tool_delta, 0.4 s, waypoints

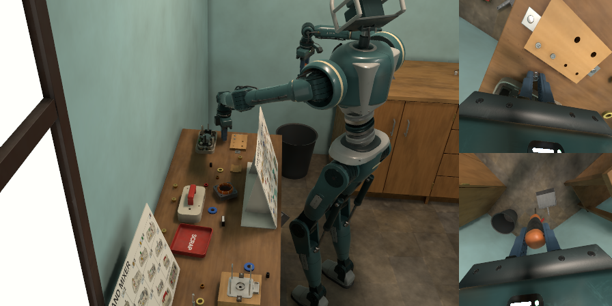R 398 1046 2288, 1 100 0, -58 1 -82, 30. L -3 1253 1964, 0 100 0, 27 0 -96, 12. Base. Camera 1275, 1 56 83, 100 -2 0

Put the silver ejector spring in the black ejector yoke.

R500500500500500500470 L500500496500500500488 B500500500
